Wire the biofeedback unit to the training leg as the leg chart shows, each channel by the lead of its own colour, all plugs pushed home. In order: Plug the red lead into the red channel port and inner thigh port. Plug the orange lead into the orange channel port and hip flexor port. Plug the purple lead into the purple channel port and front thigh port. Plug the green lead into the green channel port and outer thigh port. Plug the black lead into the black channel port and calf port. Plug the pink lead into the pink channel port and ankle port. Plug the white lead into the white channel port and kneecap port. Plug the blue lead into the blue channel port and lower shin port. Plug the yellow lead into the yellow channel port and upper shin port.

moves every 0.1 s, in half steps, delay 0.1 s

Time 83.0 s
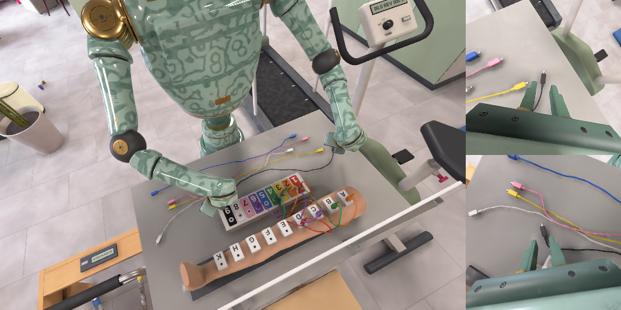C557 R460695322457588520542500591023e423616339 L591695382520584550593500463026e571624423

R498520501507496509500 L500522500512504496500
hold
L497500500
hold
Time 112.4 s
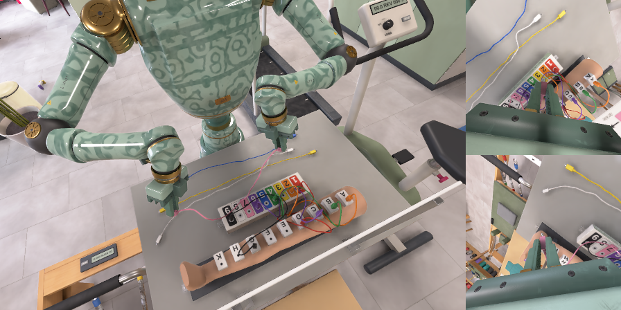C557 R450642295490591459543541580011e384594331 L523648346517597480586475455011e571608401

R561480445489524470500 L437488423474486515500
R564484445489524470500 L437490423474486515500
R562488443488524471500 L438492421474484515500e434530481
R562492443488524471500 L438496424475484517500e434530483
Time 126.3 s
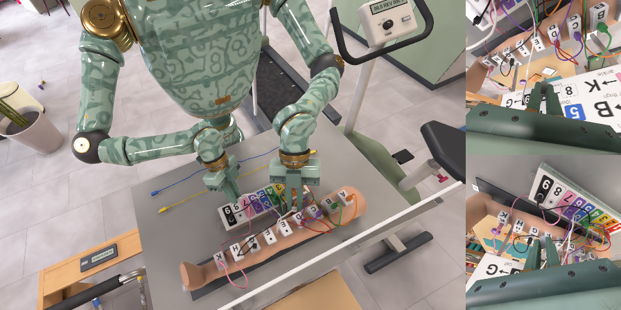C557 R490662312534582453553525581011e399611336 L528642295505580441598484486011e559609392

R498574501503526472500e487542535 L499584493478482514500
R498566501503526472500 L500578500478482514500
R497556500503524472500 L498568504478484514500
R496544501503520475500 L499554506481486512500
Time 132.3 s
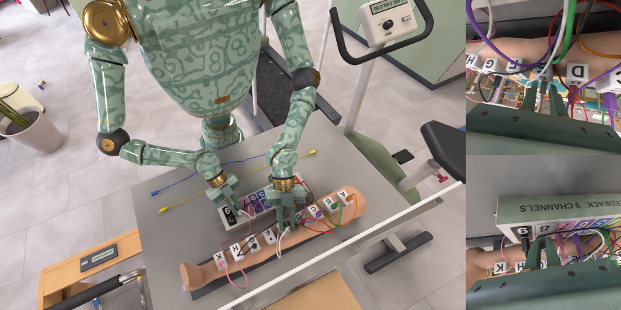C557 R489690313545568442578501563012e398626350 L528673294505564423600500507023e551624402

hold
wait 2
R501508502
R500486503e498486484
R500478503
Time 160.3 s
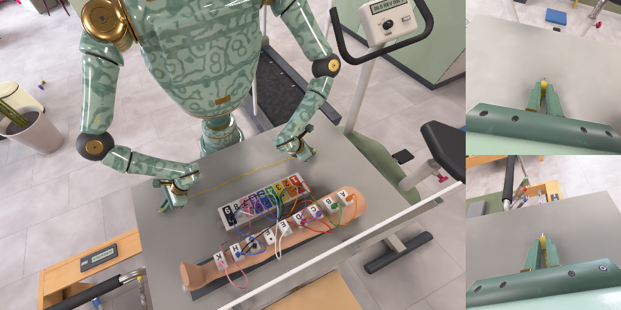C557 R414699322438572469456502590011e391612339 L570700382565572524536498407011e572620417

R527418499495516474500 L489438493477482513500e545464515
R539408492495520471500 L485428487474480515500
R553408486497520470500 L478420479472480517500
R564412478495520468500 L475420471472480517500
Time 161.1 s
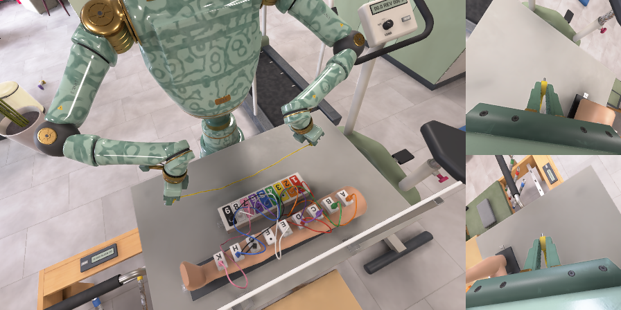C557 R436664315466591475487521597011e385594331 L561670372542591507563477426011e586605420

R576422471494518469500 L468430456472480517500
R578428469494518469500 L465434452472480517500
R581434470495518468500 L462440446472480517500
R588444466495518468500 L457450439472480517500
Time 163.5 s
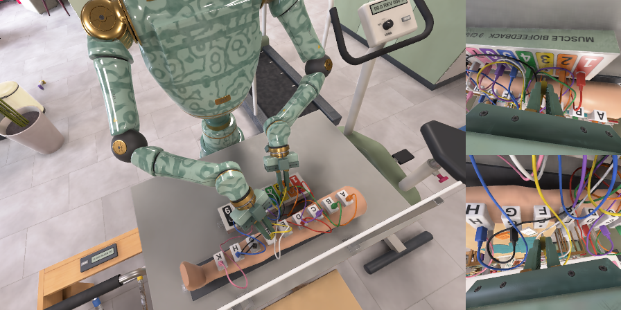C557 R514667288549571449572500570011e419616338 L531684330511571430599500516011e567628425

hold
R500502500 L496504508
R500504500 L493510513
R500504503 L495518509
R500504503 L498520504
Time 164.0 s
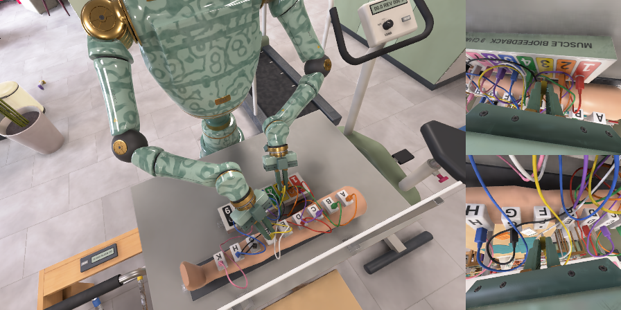C557 R514668288549571449572500570011e419616338 L530686332511571430599500516011e566629427

R500504500 L497514502
R500504500 L497508505
R498504501 L491502515e504500505
R498504501 L486500521
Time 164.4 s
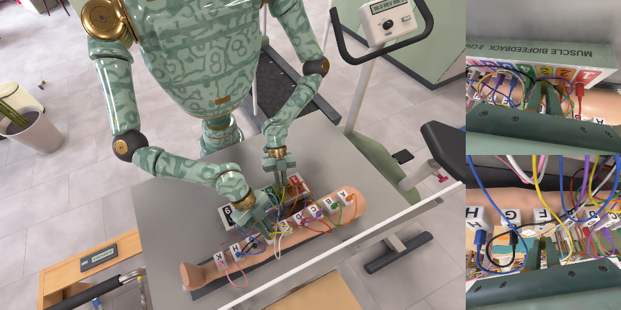C557 R514669288549571449572500570011e419617339 L529688333511571430599500516011e566630427

R500504500e502494496 L498498504
R500504500 L512498483
R500504500 L517498476
R500506500 L511500481
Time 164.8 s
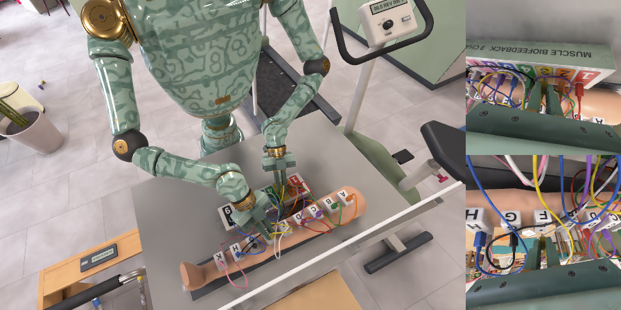C557 R514670288549571449572500570011e420616338 L531688332511571430599500516011e566629426

R498508501 L503500490
R498510501 L500502497
R500514500 L500510500
R500516500 L500516500
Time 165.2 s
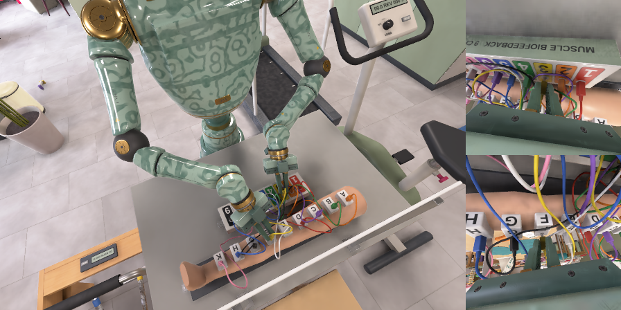C557 R514672288549571449572500570011e420617339 L531688330511570430599500516011e565629425

R498514501 L501514502
hold
hold
hold
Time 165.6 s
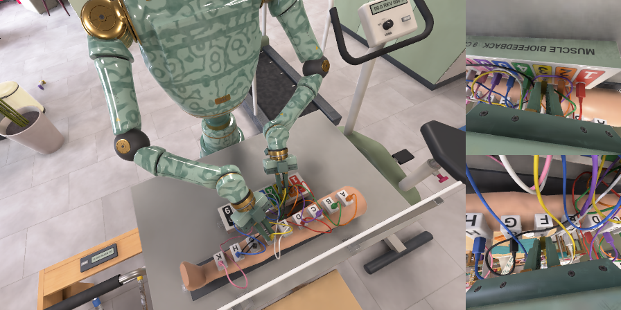C557 R514672288550570449572500570011e420617339 L531689330512570429599500516011e565629425

R500526500 L500524500
R500538500 L502536499
R500536500 L502536499
hold
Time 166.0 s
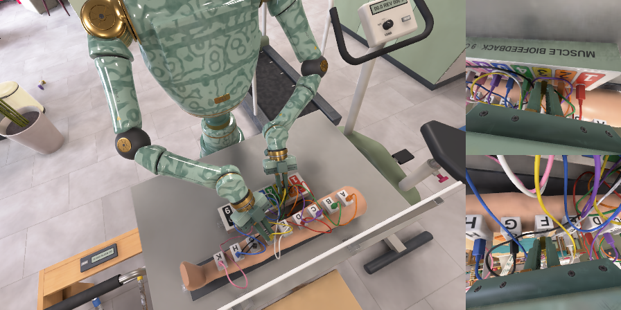C557 R514673288551568447572501570011e421618340 L531690330512568428599500516011e564630426

hold
hold
hold
R501514502 L500512500
R500502503 L500500503
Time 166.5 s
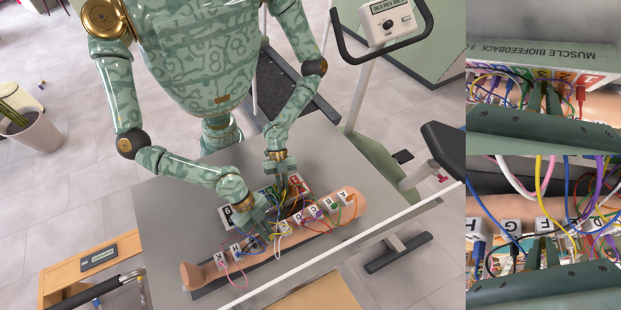C557 R514674288550569448572500570011e421618340 L531690330512569428599500516011e564630426

R500500503 L500498503
hold
hold
R500500503501500502512 L500498503500500500512
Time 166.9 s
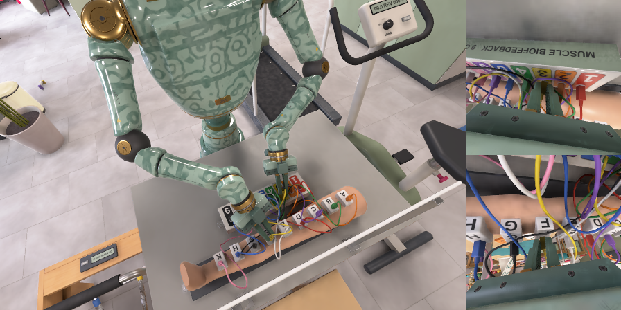C557 R514674288549571449572500570011e420618340 L531690330511570430599500516011e565630425

hold
hold
hold
R497488502 L500492503
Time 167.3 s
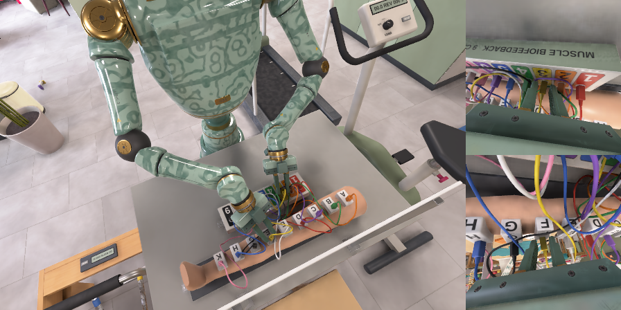C557 R514674288549571450572500570023e421617340 L531690331511570430599500516023e565630426

R496470508 L498476504503500500500e513490497
R486452518502500503500 L497458510506502501500
R474440528505500506500 L497446515506504501500
R454440539507500505500 L500436526508504501500
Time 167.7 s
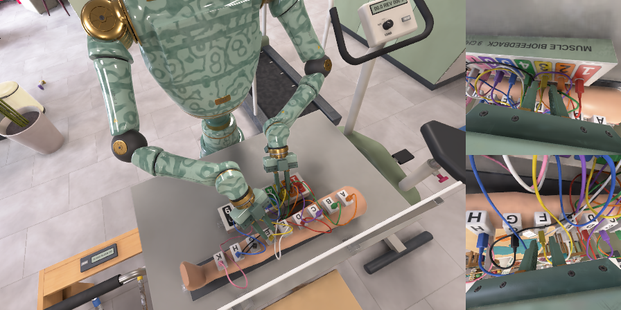C557 R511664292547573451572501570023e415616338 L531682333510573432599500514023e569627426

R432450546507500505500e427484491 L506428536508502501500
R416466551506500508537e416482497 L517430548508502501537
R410480553506500508500e412484505 L529440559510502500500
R408490554508500507500 L538452567510504500500
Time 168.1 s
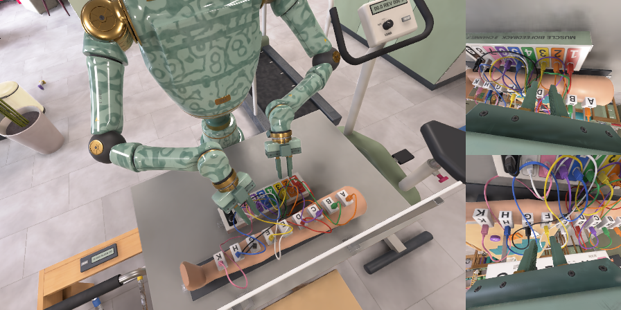C557 R497657301545577454572501570056e399612337 L533669341508576436599500513047e577621432

R405492554508500507500 L544462569508504501500
R405492554508500507500 L546468571508502501500e555448554
R404490553508500507500 L547468573508502501500
R406490551508500507500 L548468571510502500500
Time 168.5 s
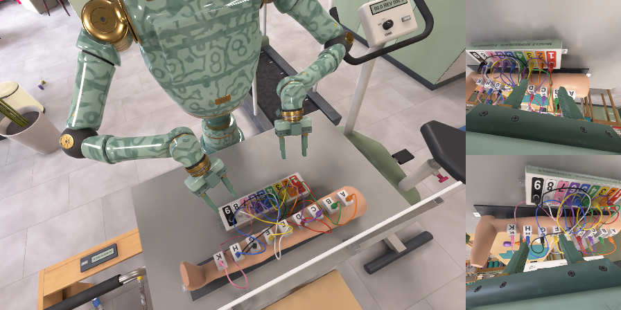C557 R474654313541581458572500570060e380608341 L543660358506581441599500510060e588611444

R405492554506500508500 L548470571510504500500
R408492552506500508500 L543472568510504503500
R417492547508500507500 L539474559510502503500
R430494540508500507500 L533480548508502501500
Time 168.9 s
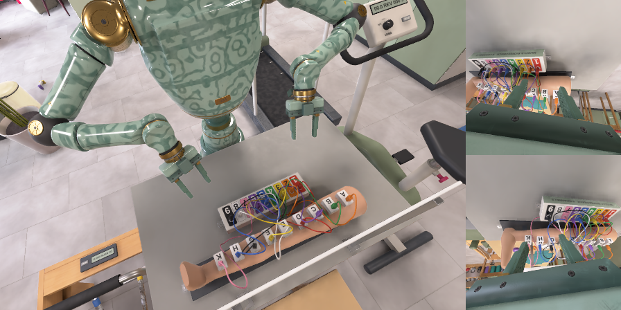C557 R455652324537585462572500570060e363598348 L553654372504585447600500508060e596597456

R445496530507500505500 L527484537507502499500
R464498518 L517488525
R483498508 L509494511503500500500
R495500504501500502500
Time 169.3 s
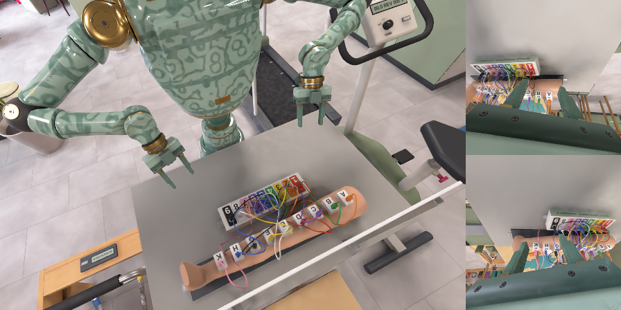C557 R447651328535586464572500570060e357592351 L556651378504586450600500507060e597589462

R500500500
hold
L498500501
hold
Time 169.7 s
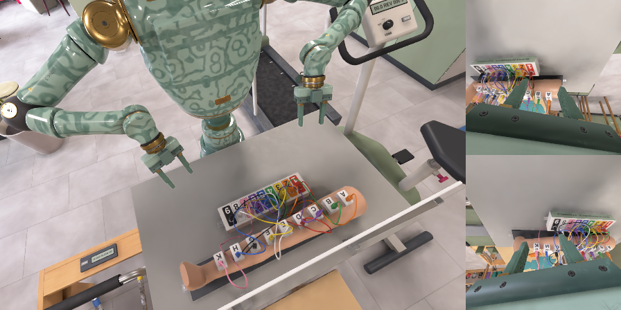C557 R447651328535587464572500570060e357592351 L556651377504587450600500507060e598590462

hold
hold
hold
hold
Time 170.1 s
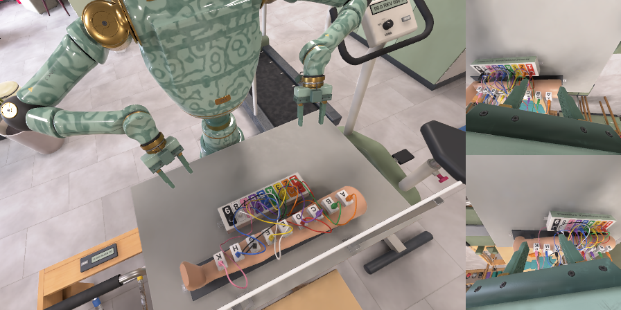C557 R447651328535587464572500570060e357592351 L556651377504587450600500507060e597590462

hold
hold
hold
hold
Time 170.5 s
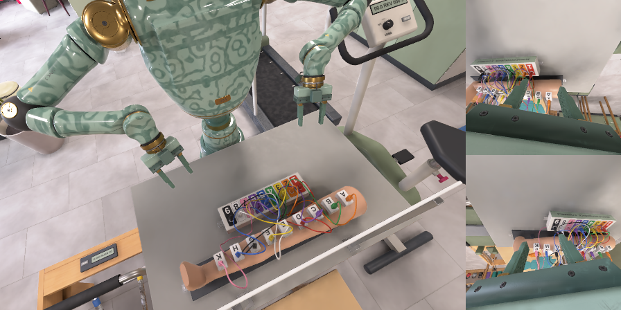C557 R447651328535587464572500570060e357592351 L556651377503587450600500507060e597590462

done
